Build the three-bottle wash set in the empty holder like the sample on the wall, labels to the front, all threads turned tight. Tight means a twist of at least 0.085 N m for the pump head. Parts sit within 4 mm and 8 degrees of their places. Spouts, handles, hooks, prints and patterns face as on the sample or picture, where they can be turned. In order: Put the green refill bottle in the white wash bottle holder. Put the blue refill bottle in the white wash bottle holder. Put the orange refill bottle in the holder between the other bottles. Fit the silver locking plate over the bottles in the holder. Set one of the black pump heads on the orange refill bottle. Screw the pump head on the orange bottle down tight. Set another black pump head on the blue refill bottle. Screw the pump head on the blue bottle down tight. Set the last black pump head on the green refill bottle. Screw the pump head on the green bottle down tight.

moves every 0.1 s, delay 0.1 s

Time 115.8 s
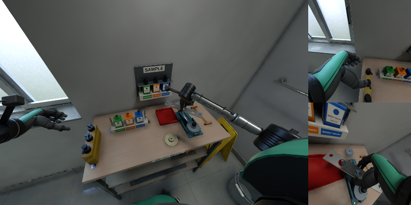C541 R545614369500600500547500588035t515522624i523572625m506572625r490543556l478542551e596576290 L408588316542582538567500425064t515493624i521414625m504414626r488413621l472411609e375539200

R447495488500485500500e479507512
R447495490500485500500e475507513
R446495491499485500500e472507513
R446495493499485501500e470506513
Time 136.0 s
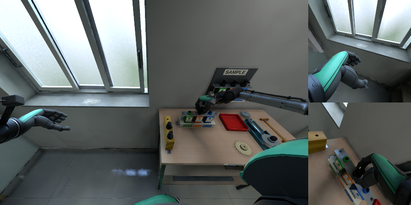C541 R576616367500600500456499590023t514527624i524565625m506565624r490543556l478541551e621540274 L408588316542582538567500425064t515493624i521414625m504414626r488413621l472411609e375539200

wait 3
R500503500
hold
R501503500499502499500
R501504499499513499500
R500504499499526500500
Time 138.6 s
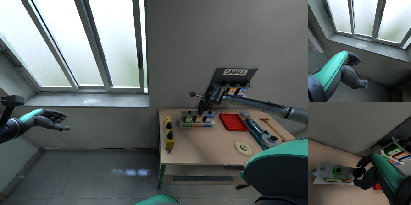C541 R576617367500600500536500593041t514519624i524575625m506574625r490542558l478540552e618547277 L408588316542582538567500425064t515493624i521414625m504414626r488413621l472411609e375539200

Rm500501500r500498504l501499504
Rl501499504
hold
R500499500r500501501
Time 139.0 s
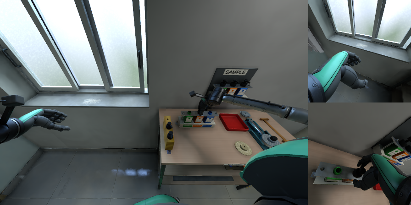C541 R576617367500600500536500593044t515517624i524576625m506576625r490539564l479539558e618547277 L408588316542582538567500425064t515493624i521414625m504414626r488413621l472411609e375539200

R500495500r500501501
R500490499r500501501
R500483499r500500501
R499476499r500500501
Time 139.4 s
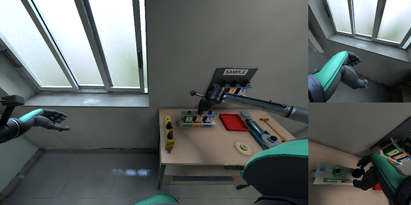C541 R576615367500600500536500593044t515517624i524576625m506576625r490540565l479539559e618546277 L408588316542582538567500425064t515493624i521414625m504414626r488413621l472411609e375539199

R504474498
R511479496
R516488494
R517495494
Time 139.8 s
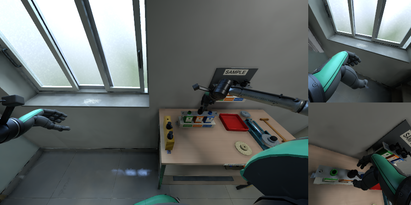C541 R578605366500600500536500593044t515517624i524576625m506576625r490540566l479539559e620541275 L408588316542582538567500425064t515493624i521414625m504414626r488413621l472411609e375539200

R512499495
hold
hold
R500500501501500499500i500501500m501501500
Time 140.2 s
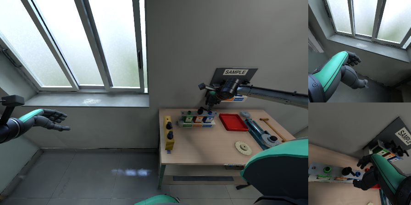C541 R582604364500600500536500593044t515517624i524576625m506576625r490540566l479539559e621536272 L408588316542582538567500425064t515493624i521414625m504414626r488413621l472411609e375539200

R501499504504500498500t500495500i500506500m501506500
R502499508506500498500m500506500
R503498513510500496500
R503498517513500495500
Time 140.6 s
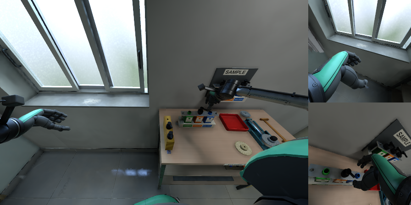C541 R583604366502600505536495593052t514513624i524581625m507581625r490540566l479539559e621536272 L408588316542582538567500425064t515493624i521414625m504414626r488413621l472411609e375539200

R503498519514500495500
R503499518514500495500
R503504513511500496500
R501510507507500497500
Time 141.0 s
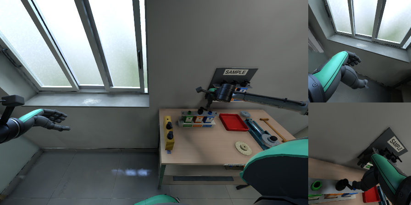C541 R585603374509597524535475590055t514512624i524582625m506582625r490540566l479539559e621539273 L408588316542582538567500425064t515493624i521414625m504414626r488413621l472411609e375539200

R500510495503499499500
R498506485
R494502481500499500500
R487501482500499500500t501499500
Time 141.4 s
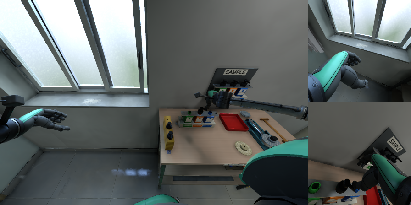C541 R585606373511595530533468589055t514512624i524582625m506582625r490540566l479539559e621539272 L408588316542582538567500425064t515493624i521414625m504414626r488413621l472411609e375539199

R482500489
R479500496500499500500t501498500
R478500504500498500500
R481500511
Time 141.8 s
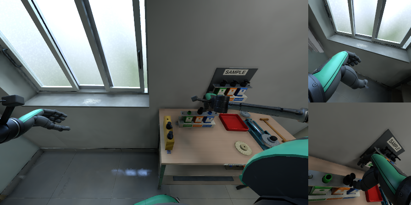C541 R578607368511595530532468589055t515512624i524582625m506582625r490540566l479539559e621540273 L408588316542582538567500425064t515493624i521414625m504414626r488413621l472411609e375539200

R486500517500499500500
R492500520500499500500
R501500521500499500500
R508500520500499500500t501500501e496503507
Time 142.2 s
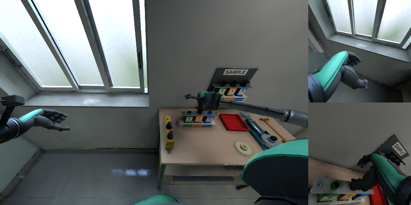C541 R572607374510595530530468590057t515510624i524582625m506582625r490540566l479539559e618548277 L408588316542582538567500426064t515493624i521414625m504414626r488413621l472411609e375539200

R514500516
R520499510501499500500t501502501
R522500501500498500500t500503500
R521500494
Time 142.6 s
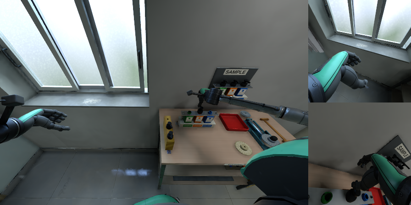C541 R577607381510595530529468590058t516509625i524582625m506582625r490540566l479539559e617548278 L408588316542582538567500425064t515493624i521414625m504414626r488413621l472411609e375539199

R517501486500499500500
R512501481500499500500t499501499
R504500479500498500500t498500499
R496500479
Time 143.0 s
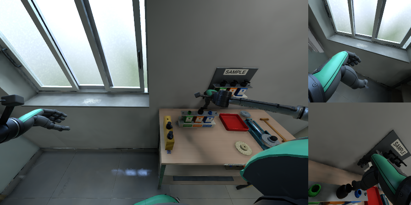C541 R584607376510595530527468591054t516513625i524582625m506582625r490540566l479539559e620541273 L408588316542582538567500425064t515493624i521414625m504414626r488413621l472411609e375539199

R489500482500499500500
R483501486500499500500t499498500
R479501494
R478501501500499500500t500498500
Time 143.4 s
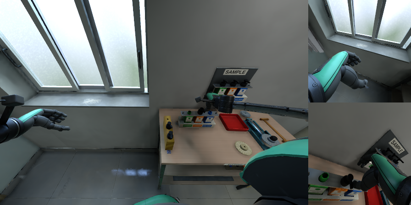C541 R581607369509595531525468591054t514513624i524582625m506582625r490540566l479539559e621537271 L408588316542582538567500425064t515493624i521414625m504414626r488413621l472411609e375539200

R480500508t501498500
R484500514500498500500t501498501
R490500519t502498501
R498500522500499500500
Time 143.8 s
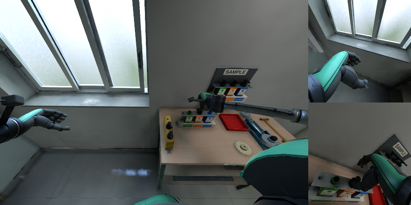C541 R572608372508595531523468592057t513510624i524582625m506582625r490540566l479539559e620543275 L408588316542582538567500425064t515493624i521414625m504414626r488413621l472411609e375539200

R506499521500499500500t502501500
R512499518500499500500
R518500511500499500500t501503500
R522500505
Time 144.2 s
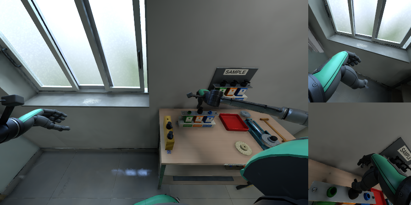C541 R574608380508595530522469592058t516509625i524582625m506582625r490540566l479539559e618548278 L408588316542582538567500425064t515493624i521414625m504414626r488413621l472411609e375539199

R522500496501499500500t500503500
R519500489501498500500
R513500483t499501500
R507500479499499500500t498500499
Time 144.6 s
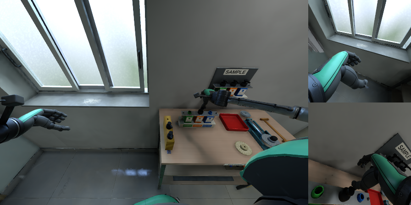C541 R582608379507595532520468592055t517512625i524582625m506582625r490540566l479539559e620542274 L408588316542582538567500425064t515493624i521414625m504414626r488413621l472411609e375539199

R498501478499499500500
R491501480500499500500
R485501485500498500500t499498500
R481501491
